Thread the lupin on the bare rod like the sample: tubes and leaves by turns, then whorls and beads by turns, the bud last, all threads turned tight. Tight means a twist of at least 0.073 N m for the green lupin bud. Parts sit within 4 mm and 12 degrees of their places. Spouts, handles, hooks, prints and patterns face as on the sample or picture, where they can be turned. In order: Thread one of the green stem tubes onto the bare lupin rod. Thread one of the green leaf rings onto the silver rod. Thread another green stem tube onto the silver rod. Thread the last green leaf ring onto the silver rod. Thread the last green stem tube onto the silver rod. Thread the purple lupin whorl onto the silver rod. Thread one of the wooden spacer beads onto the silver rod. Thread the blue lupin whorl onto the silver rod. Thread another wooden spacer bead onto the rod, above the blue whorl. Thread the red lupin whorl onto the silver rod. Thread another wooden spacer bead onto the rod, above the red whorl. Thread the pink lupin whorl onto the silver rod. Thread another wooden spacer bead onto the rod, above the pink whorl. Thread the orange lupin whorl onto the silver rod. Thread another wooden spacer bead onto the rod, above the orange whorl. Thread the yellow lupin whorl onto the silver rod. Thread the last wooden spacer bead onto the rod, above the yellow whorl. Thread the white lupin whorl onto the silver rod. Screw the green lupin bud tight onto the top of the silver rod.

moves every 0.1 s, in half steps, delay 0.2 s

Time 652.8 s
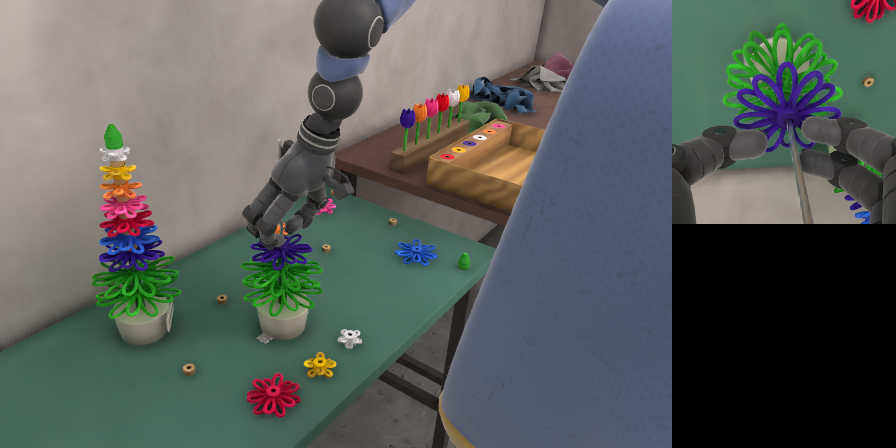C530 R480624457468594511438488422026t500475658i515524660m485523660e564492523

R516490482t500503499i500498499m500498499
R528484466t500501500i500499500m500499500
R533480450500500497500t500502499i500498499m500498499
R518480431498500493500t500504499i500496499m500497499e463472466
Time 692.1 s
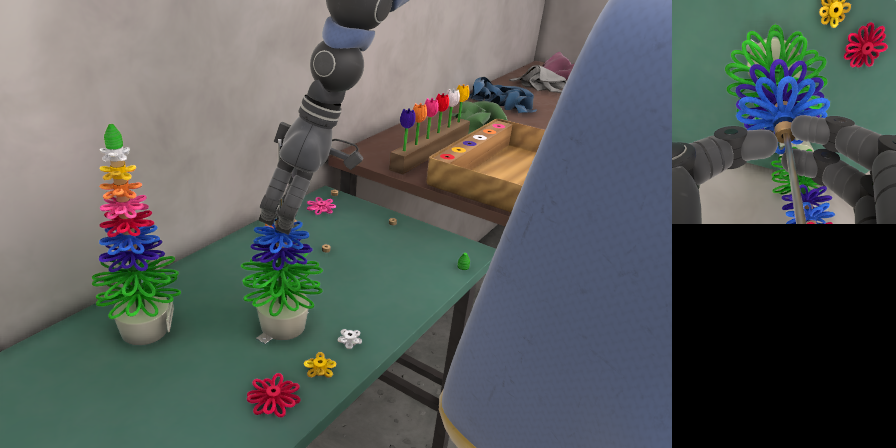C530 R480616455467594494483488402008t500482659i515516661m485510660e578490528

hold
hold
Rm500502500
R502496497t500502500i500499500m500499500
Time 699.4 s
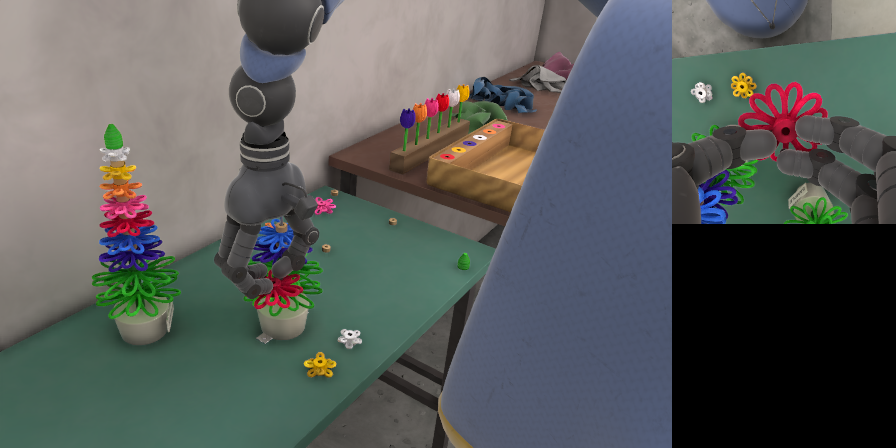C530 R480615415500600500427500431007t500482659i515519661m485505658e535481495

R504402541500484497500e570444511
R505406549500492500500e573450513
R506414558501496498500e573458516
R504422566e572464515
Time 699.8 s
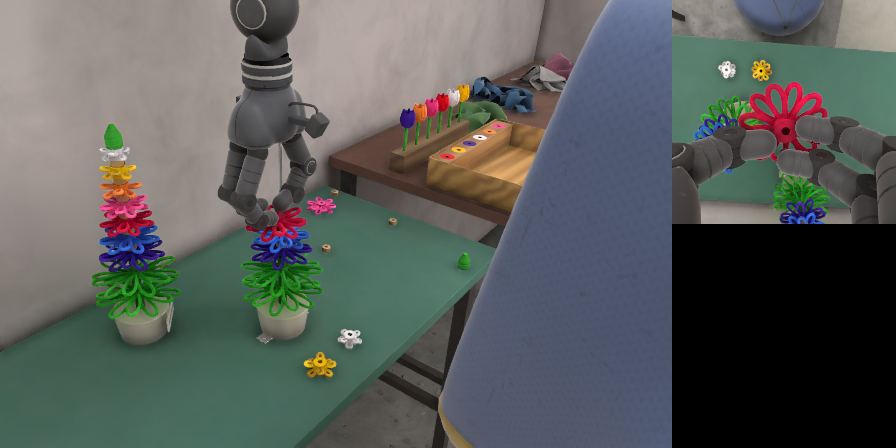C530 R481593422500600500440500420007t500482659i515519661m485505658e550467497

R500430576e567470514
R496440580e559478515
R492464580e545490517
R488486574e531498516
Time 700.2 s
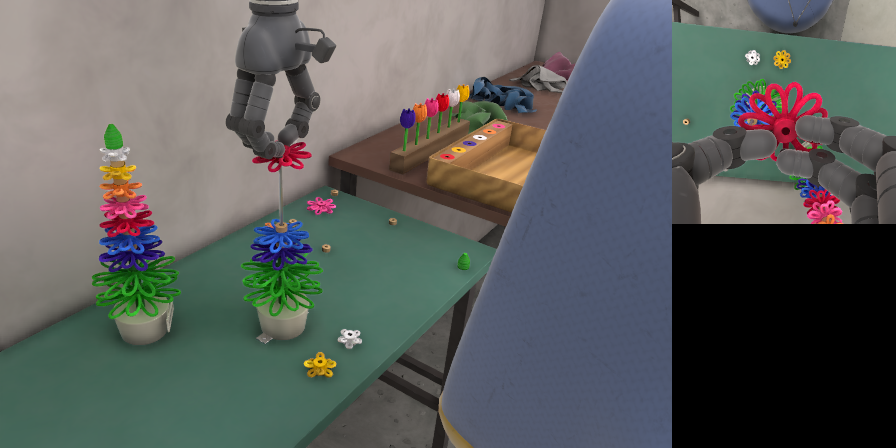C530 R481576437500600500441500419007t500482659i515519661m485505658e566458501

R491498554
R494502531
R499502512
hold
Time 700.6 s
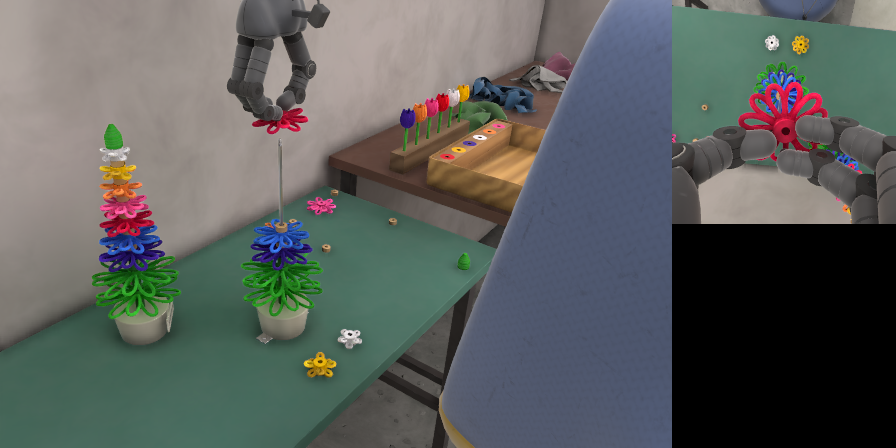C530 R480571454500600499441500419007t500482659i515519661m485505658e573457504

hold
hold
R496510495i500491496m500499500
R496520495
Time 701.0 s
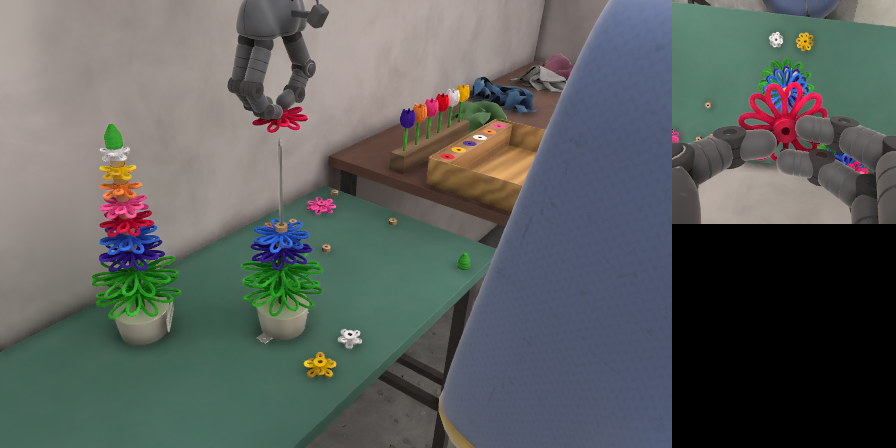C530 R479571456500600500441500419007t500482659i515519661m485505658e574457504

R498520496
R500516497
R501514496
R501512496
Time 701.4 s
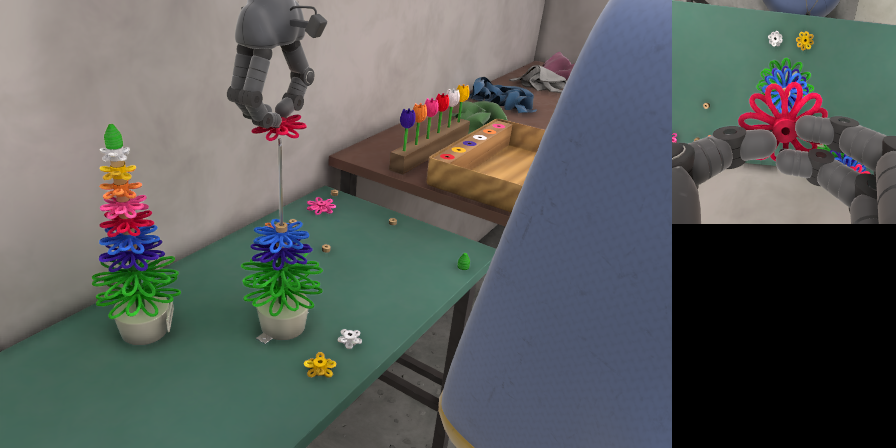C530 R479575455501600500441501419007t500482659i515519661m485504658e572459505

R500510497
R500508497
R500504497
hold
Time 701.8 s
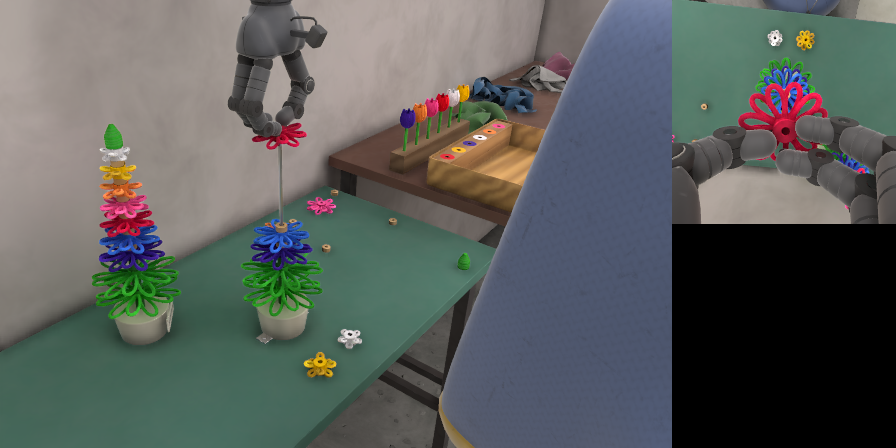C530 R479578455501600500441501419007t500482659i515519661m485504658e571461506

hold
R500510497500498500500
R501524498499496502500e498512509
R501538498501496506500
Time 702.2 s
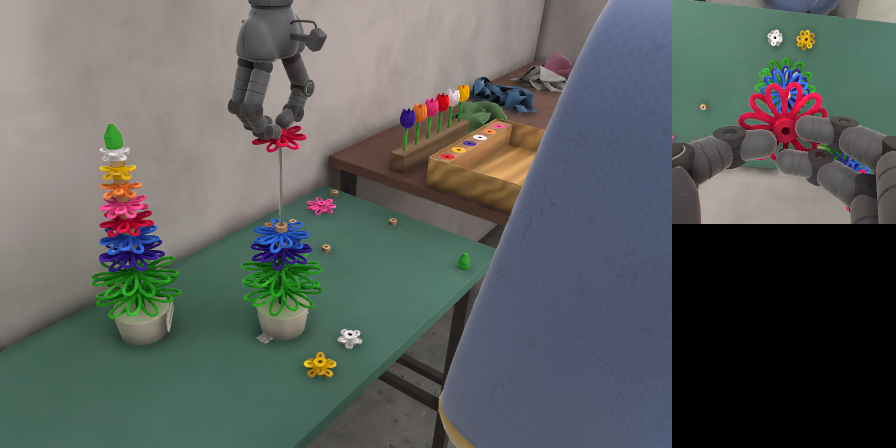C530 R479579455500600500441501419007t500482659i515519661m485504658e570461506

R501546498505494514500t500505498i500490495
R502556497506492525500
R504558498506492532500
R505558496506492535500i500489495m500499500e533546548
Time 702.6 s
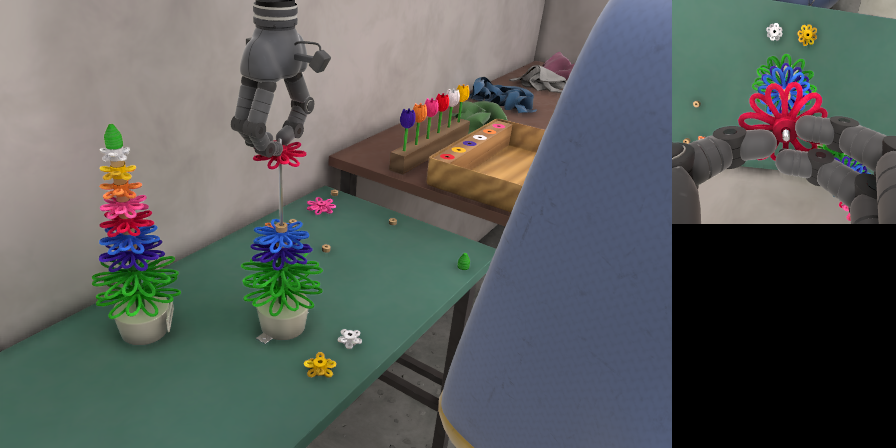C530 R479587456496600501444499417006t500482659i515518661m485504658e570465509

R505560496507492533500e527548544
R504566495504490524500t500505497i500490495e511556539
R502568497503490512500i500490495e499558537
R501554498501492506500e493548525
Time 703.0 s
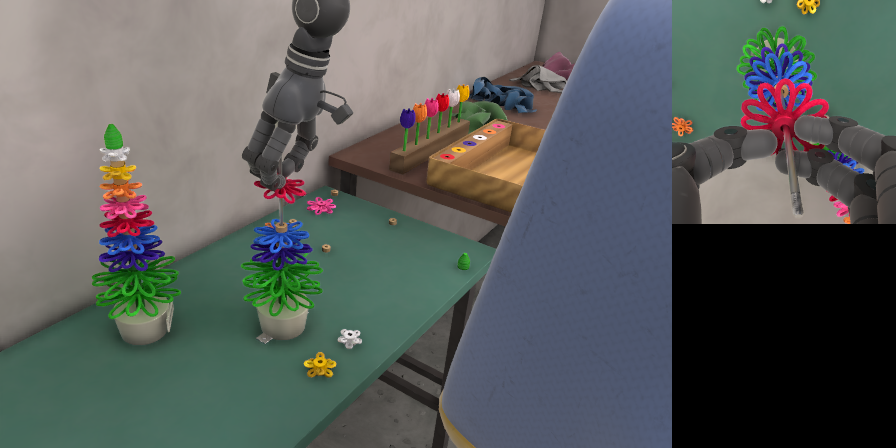C530 R479600455472596505451490413005t500482660i515517661m485504658e575474518

R501536498e495532516
R500514497500498500500
hold
R501500498
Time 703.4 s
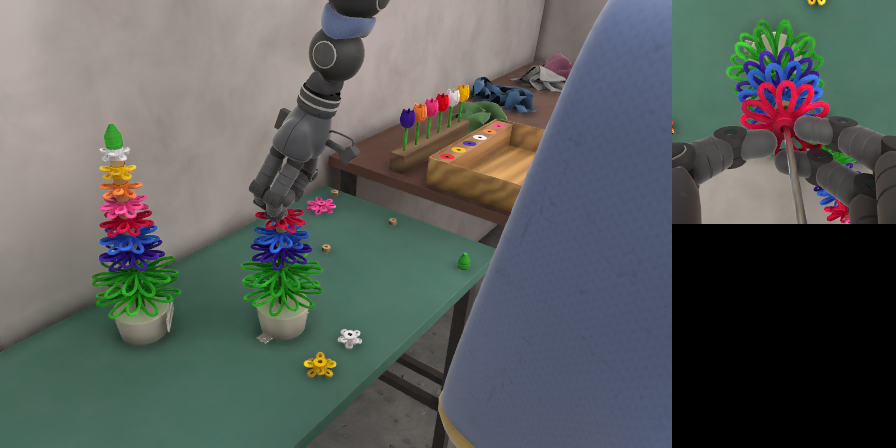C530 R479612455466594504456488411005t500482660i515517661m485503658e573483523

hold
hold
R501498498500496500500
R500496497500490500500
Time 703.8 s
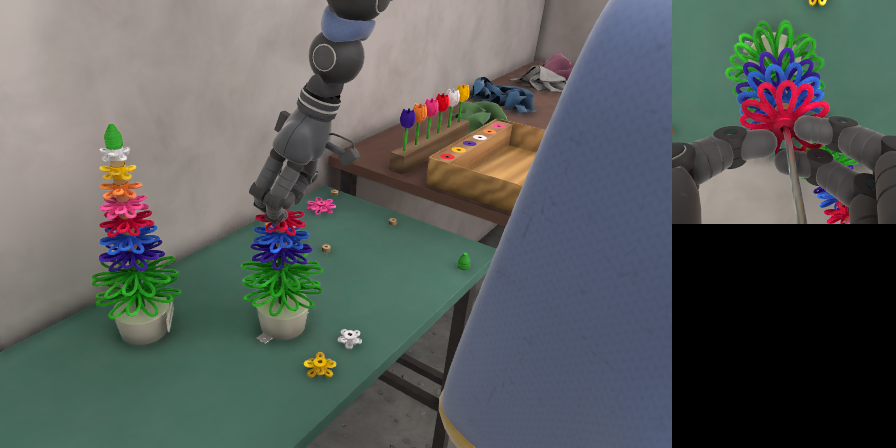C530 R479612455466594503457488411005t500482659i515517661m485503658e573484523

R500498497500482500500
R500498497500476500500
R500498497500474500500
R500498497500474500500
